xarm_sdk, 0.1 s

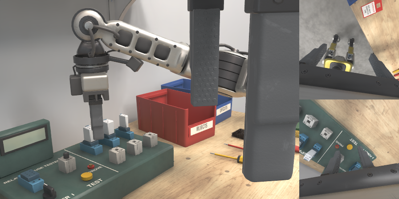R 466 -480 178, 0 0 -100, -15 99 0, 44. L 340 -29 348, 0 0 -100, 0 -100 0, 110. Camera 402 164 412, -7 -96 -26, -100 8 -3
right.set_servo_cartesian([465.6, -480.4, 178.1, -179.7, -0.1, -171.3])
right.set_gripper_position(341)
left.set_servo_cartesian([340.3, -29.4, 347.5, 180.0, 0.0, 0.0])
left.set_gripper_position(850)

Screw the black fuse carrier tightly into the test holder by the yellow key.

finish()
